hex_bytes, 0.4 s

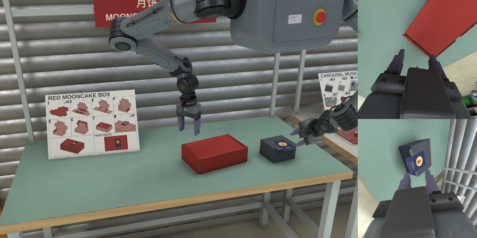R 491 640 1344, -27 67 69, -24 -75 62, 40. L 38 603 1370, 3 100 9, 83 2 -55, 65. Base. Camera 775, 0 37 93, 100 1 0

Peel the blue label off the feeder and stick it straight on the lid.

80675E82B72D7FB7E59308008008008008008004DB800800800
